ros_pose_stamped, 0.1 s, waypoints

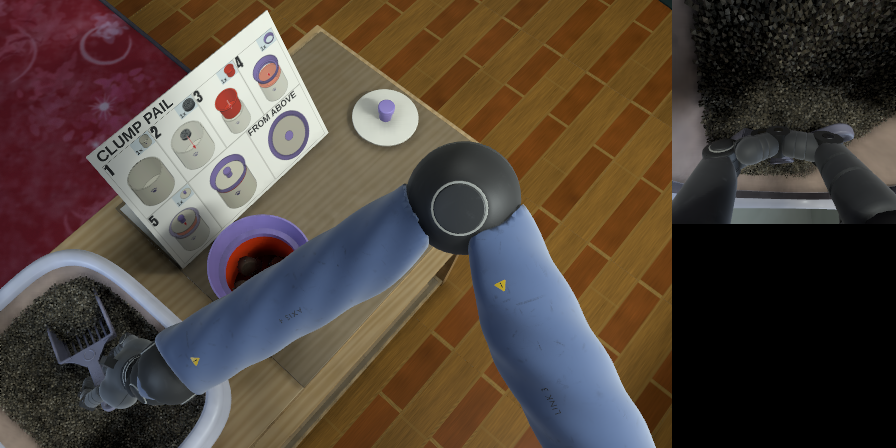R 858 142 67, 51 31 -80, -48 88 3, 0, tips 0 -2 164, 15 -27 117, -15 32 178. Base. Camera 444 -28 1173, 30 -26 -92, -65 -76 0
pose: {position: {x: 0.8576, y: 0.1417, z: 0.0666}, orientation: {x: -0.233, y: 0.921, z: 0.091, w: 0.300}}
gripper: {position: 0.0000}
thumb: {thumb_x: 0.0000, thumb_y: -0.0019, thumb_z: 0.1638}
index: {index_x: 0.0152, index_y: -0.0265, index_z: 0.1170}
middle: {middle_x: -0.0152, middle_y: 0.0323, middle_z: 0.1780}
base: {forward: 0.0000, left: 0.0000, turn_left: 0.000}

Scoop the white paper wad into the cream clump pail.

pose: {position: {x: 0.8632, y: 0.1422, z: 0.0606}, orientation: {x: -0.246, y: 0.892, z: 0.064, w: 0.374}}
thumb: {thumb_x: 0.0000, thumb_y: 0.0028, thumb_z: 0.1620}
index: {index_x: 0.0152, index_y: -0.0215, index_z: 0.1250}
middle: {middle_x: -0.0152, middle_y: 0.0155, middle_z: 0.1731}
base: {forward: 0.0000, left: -0.0004, turn_left: -0.001}
